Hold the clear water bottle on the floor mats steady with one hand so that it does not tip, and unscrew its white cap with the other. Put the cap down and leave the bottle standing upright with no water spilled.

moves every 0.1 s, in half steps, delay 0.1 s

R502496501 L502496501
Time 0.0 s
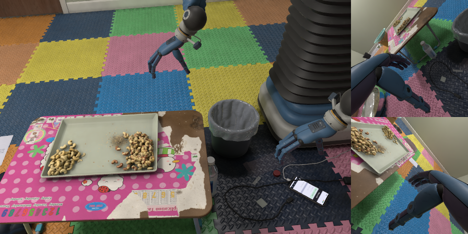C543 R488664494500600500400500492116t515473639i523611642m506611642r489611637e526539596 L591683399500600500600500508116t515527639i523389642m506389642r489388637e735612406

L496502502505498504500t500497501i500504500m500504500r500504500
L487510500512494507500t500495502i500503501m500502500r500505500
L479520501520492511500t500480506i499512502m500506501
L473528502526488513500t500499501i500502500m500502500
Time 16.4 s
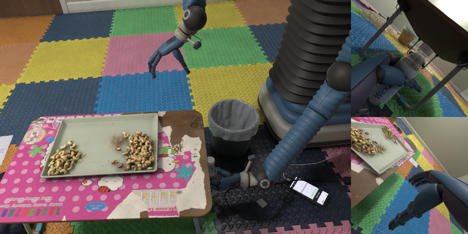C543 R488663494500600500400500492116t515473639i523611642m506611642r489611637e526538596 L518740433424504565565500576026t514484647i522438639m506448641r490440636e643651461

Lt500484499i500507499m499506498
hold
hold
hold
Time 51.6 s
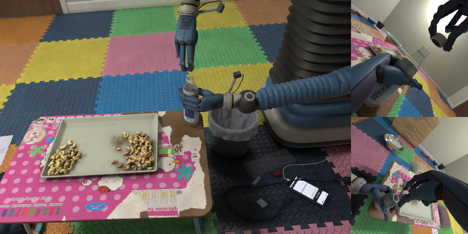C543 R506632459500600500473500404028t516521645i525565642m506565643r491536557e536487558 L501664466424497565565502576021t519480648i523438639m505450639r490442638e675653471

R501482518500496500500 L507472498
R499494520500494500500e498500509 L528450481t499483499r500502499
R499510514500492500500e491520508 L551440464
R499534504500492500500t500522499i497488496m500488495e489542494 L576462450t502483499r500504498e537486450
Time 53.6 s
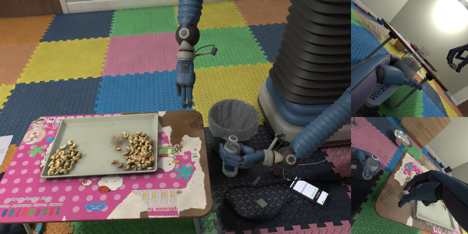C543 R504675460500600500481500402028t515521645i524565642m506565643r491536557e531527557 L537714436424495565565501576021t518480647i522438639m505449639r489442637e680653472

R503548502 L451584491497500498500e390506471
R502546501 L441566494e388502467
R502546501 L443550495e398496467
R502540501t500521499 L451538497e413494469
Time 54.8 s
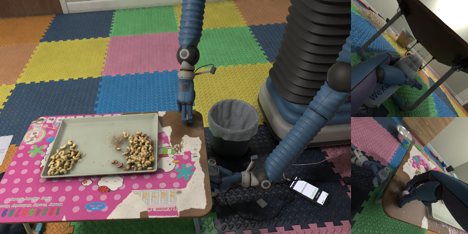C543 R504692460500600500481500402029t514521645i524564642m506565643r491536557e533544556 L520739434424497565565501576021t518480647i522438639m505449639r489442637e643651459

hold
hold
Rt501511501i499494499m500494498 Lt500491500i499505499m500503499r500501500
Rt500501500i500500501m500499500 Lt500499500i500501500m500501500r500501500
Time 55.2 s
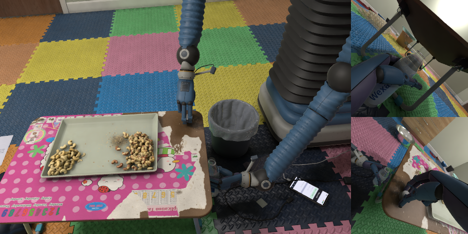C543 R504692460500600500481500402029t514520645i524565642m506565643r491536557e532544556 L520739434424497565565501576021t518480648i522438639m505449639r489442637e642651459

Rt500499500i500501500m500501500 Lt500501501i500499500m500499500r500499500
Lt500500499
Rt500499500i500501499m500501500 Lt500501497i500499500m500499500r500498500
Rm500501500 L502496501t500501497i500499500m500499500
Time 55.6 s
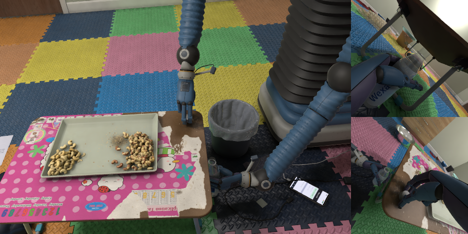C543 R504692460500600500481500402033t514518645i524566642m506567643r491536557e533544556 L520739434424497565565501576032t518487646i522434639m505447640r489440637e643651459

Rt500495500i500505500m500505500r500500501 Lt500502499i500496500m500495500r500495500
Rt501490499i500508500m500509499r500498506 Lt499513500i501486502m500486501r501491499
Rt501485498i500510500m500509499r500498506 Lt498525498i501476502m501482501r501482499
Rt501483498i500509500m501508500r500498507 Lt499528495i500474501m501476501r500483500
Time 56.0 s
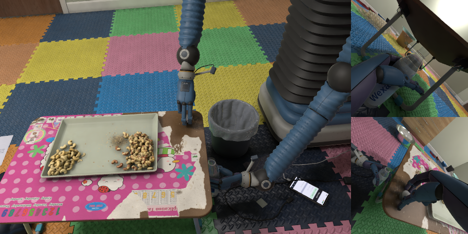C543 R504692460500600500481500402052t515508644i524575642m506575642r491534562e533544556 L520739434424497565565502576063t517503645i523418642m505432641r490428637e643651459

Rt501487498i500505500r500498506 Lt499525493i500484500m501478501r500482501
Rt500492498r500498506 Lt499514496i500491501m500479501r500479501
Rt500501500 Li500492500m500480500r500479500
Rt500507502i500496500m500497499r500500501 Li500492500m500483500r500483499
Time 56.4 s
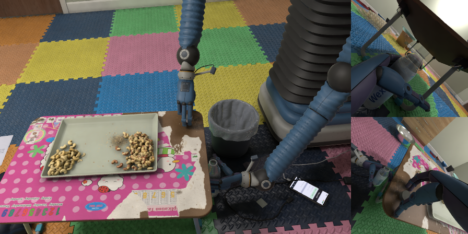C543 R504692460500600500481500402068t515497642i524580642m507580642r491532570e533544556 L520739434424497565565502576111t516526639i523398642m506403642r490401638e643651460

Rt500516503i499492499m500492498r500501497 Li500494500m500489500
Rt500501500i500501500m500501500r500500501 Lr500496500
Rt499500500i500503501m500503501
Rt500496499i500505501m500505501
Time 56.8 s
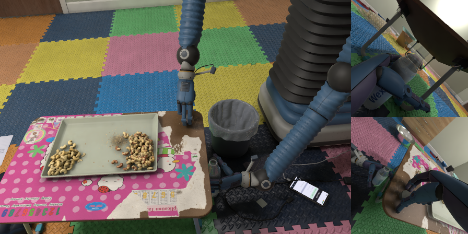C543 R504692460500600500481500402059t515504644i524578642m507578642r491532570e533544556 L520739434424497565565502576116t515527639i523392642m506392642r490391637e643651460

Rt500498499i500502500
hold
hold
hold
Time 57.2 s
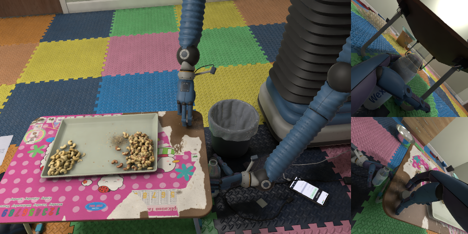C543 R504692460500600500481500402062t515503643i524580642m507580642r491532571e533544556 L520739434424497565565502576116t515527639i523392642m506392642r490391638e643651460

R502486501
R502468501
R502440504
R507410508t499500500
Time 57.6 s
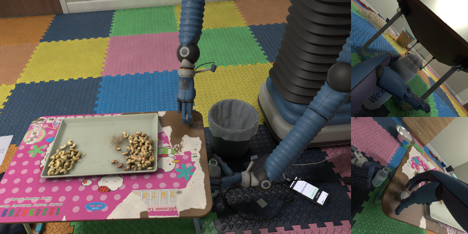C543 R505686460500600500481500402062t515503643i524580642m507580642r491532571e531539557 L520739434424497565565501576116t515527639i523392642m506392642r490391638e643651460

R518398522t499500500
R534402540t500499500
R551418558t501500500e482440580
R559430567e482466606 Lt500499501
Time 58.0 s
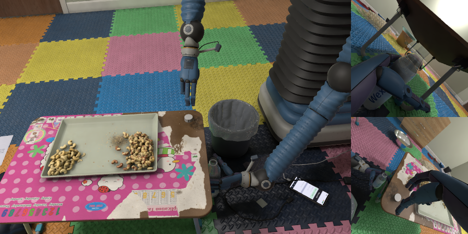C543 R511667467499600500481499402063t515502643i524580642m507580642r491532571e527521570 L520739434424497565565502576116t515527639i523392642m506392642r490391638e643651459

R564440574e484492626 Lt500498501
R567444576e491510633
R560450569e498516621
R546456552e503514592
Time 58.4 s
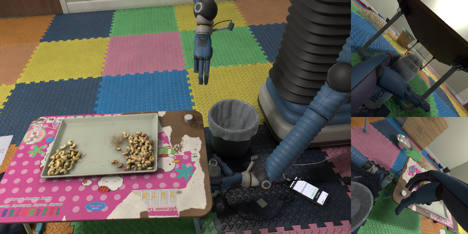C543 R523655482499600499481499402062t515503643i524580642m507580642r491532571e525522599 L520739434424497565565502576116t516525640i523392642m506392642r490391638e643651459

R531474532e504512552 L504496495
R514488514e502504517 L506494487
R505494504e500498497 L517490470
Re499500492 L536492449
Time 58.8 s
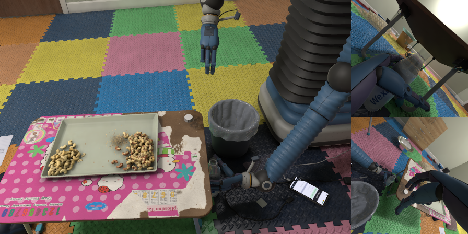C543 R527652487500600500481500402062t515503643i524580642m507580642r491532571e526524607 L522738431424497565565501576116t516525640i523392642m506392642r490391638e644651458

L550488437
L557486438
L563490443
L562486442
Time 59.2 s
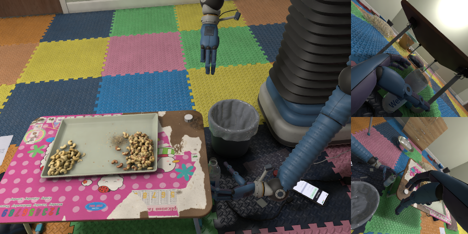C543 R528652487500600500481500402062t515503643i524580642m507580642r491532571e526524606 L533737418424498565565502576116t516525640i523392642m506392642r490391638e653652453

L557474448
L546452458
L536432467e580502502
L529420477e582500504
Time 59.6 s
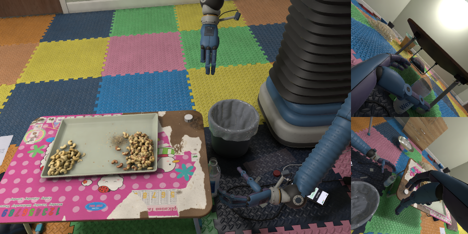C543 R527652486500600500482500402062t515503643i524580642m507580642r491532571e526524606 L543728409424498565565501576116t516525640i523392642m506392642r490391638e668652452

L522426482e567498502
L516440487e547496502
L511462493
L505480497
